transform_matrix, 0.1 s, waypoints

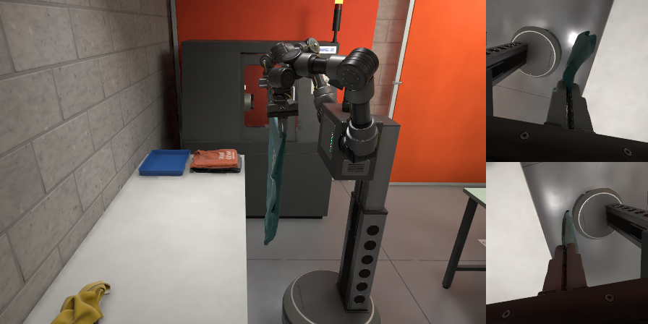R 385 -299 557, -8 0 -100, -100 0 8, 2. L 385 298 557, -8 0 -100, 100 0 -8, 4. Base. Camera 542 1468 934, -1 -92 -39, -100 0 1
right matrix: 0.001 -0.997 -0.082 0.385 -1.000 -0.001 -0.002 -0.299 0.002 0.082 -0.997 0.557; gripper: 0.002
left matrix: 0.000 0.997 -0.081 0.385 1.000 0.000 0.004 0.298 0.004 -0.081 -0.997 0.557; gripper: 0.004
base: 0.000 0.000 0.000

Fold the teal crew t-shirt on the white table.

right matrix: 0.003 -0.997 -0.077 0.386 -1.000 -0.002 -0.001 -0.298 0.000 0.077 -0.997 0.557; gripper: 0.000
left matrix: -0.001 0.997 -0.078 0.387 1.000 0.001 0.000 0.299 0.000 -0.078 -0.997 0.556; gripper: 0.006
